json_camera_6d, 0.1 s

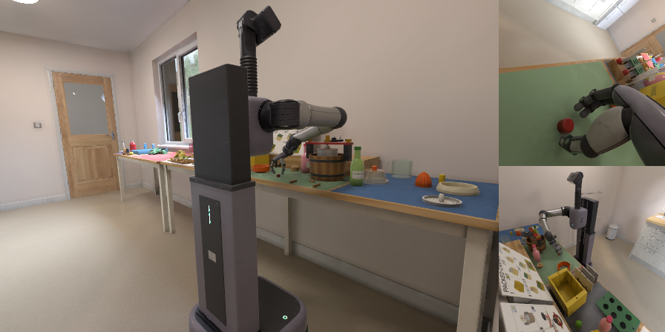R 160 33 1312, 3 99 14, -88 -4 47, 37, tips 13 15 104, 20 64 105, 6 64 105, -9 34 56. Base. Camera 998, -3 -99 -15
{"arm": {"position": [0.160, 0.033, 1.312], "rotation": [-0.468, 0.141, -0.872, -0.883, -0.037, 0.468], "gripper": 0.037, "thumb": [0.013, 0.015, 0.104], "index": [0.020, 0.064, 0.105], "middle": [0.006, 0.064, 0.105], "ring": [-0.009, 0.034, 0.056]}, "base": [0.000, 0.000, 0.000]}

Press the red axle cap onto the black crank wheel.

{"arm": {"position": [0.161, 0.048, 1.314], "rotation": [-0.468, 0.141, -0.872, -0.883, -0.038, 0.468], "gripper": 0.037, "thumb": [0.013, 0.014, 0.104], "index": [0.020, 0.064, 0.105], "middle": [0.005, 0.064, 0.105], "ring": [-0.009, 0.034, 0.056]}, "base": [0.000, 0.000, 0.000]}
